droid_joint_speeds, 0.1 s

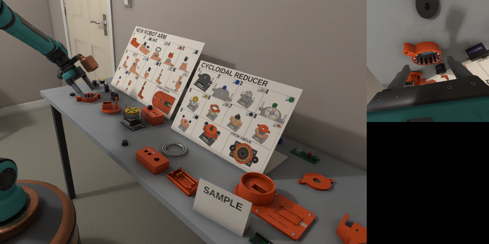R joints -17 -3 126 -42 65 112, 580 22 44, 17 -58 -80, 96 28 0, 94. Camera -304 -900 508, 81 36 -45, 43 -90 5

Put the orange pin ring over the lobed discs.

[0.01, 0.04, 0.05, -0.04, -0.07, 0.06, 0.14]
